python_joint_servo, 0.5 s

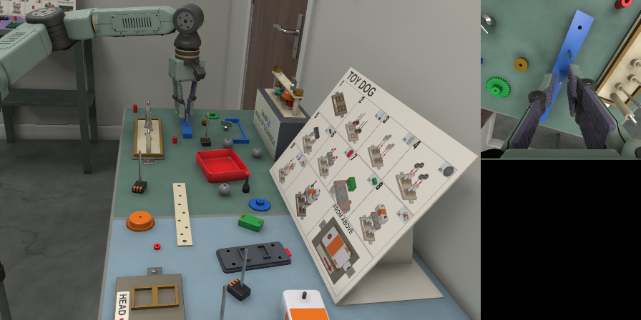R joints -95 100 80 94 79 99 50, 587 383 49, 0 0 -100, -78 -63 0, 18. Torso joints 543. Base. Camera 814 -733 497, -5 89 -46, 99 10 10
arm.servo_j([-1.653, 1.752, 1.398, 1.644, 1.380, 1.727, 0.866])
arm.gripper.move(0.018)
torso.move(0.543)
base.move(0.000, 0.000, 0.000)

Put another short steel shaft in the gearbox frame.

arm.servo_j([-1.653, 1.752, 1.398, 1.643, 1.380, 1.727, 0.867])
arm.gripper.move(0.000)
